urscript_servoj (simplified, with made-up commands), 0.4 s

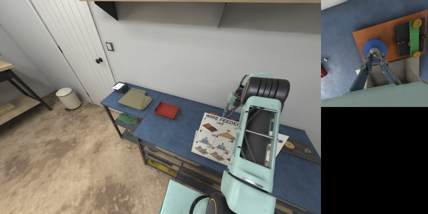R joints 3 59 -12 59 12 63 -13, 674 -102 930, 1 0 -100, -3 -100 0, 17. Torso joints 406. Base. Camera -5 165 1544, 65 26 -71, 37 -93 0
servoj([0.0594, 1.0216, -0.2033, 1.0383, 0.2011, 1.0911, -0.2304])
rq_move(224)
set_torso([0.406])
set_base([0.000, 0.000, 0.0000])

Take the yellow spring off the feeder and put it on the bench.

servoj([0.0549, 0.9709, -0.1771, 0.9864, 0.1590, 1.1913, -0.3383])
rq_move(255)
